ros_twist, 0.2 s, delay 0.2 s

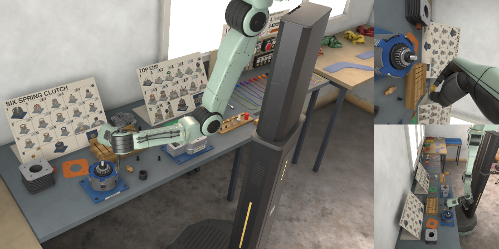R 434 258 189, 13 -78 -61, 99 15 3, 8, tips 20 37 148, 21 74 150, 9 53 76, -13 51 67. Base. Camera -424 1201 1178, 41 -71 -58, -84 -54 8

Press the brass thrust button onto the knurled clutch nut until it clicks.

twist: {linear: {x: 0.008, y: 0.163, z: -0.041}, angular: {x: 0.02, y: -0.03, z: 0.40}}
gripper: {position: 0.000}
thumb: {thumb_x: 0.000, thumb_y: 0.000, thumb_z: 0.000}
index: {index_x: 0.000, index_y: 0.000, index_z: 0.000}
middle: {middle_x: 0.000, middle_y: 0.000, middle_z: 0.000}
ring: {ring_x: 0.000, ring_y: 0.000, ring_z: 0.000}
cmd_vel: {linear: {x: 0.000, y: 0.000}, angular: {z: 0.00}}
